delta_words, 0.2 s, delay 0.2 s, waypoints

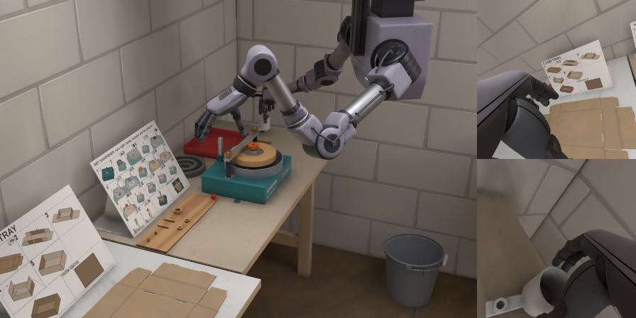R 107 1126 2830, 0 100 0, -11 0 99, 70, tips 15 4 124, 24 89 125, 5 89 125, -11 40 66, -27 38 59. L -53 675 1575, 0 100 0, 99 0 12, 96, tips 15 12 123, 26 -105 124, 5 -106 125, -16 -106 122, -40 -102 103. Base. Camera 1202, -1 43 90, 100 1 0

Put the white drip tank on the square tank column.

R down 3 tipaway 0 open 1t500500500i501500500m500500500r500500500l500500500 L down 1t500500500 B500500500
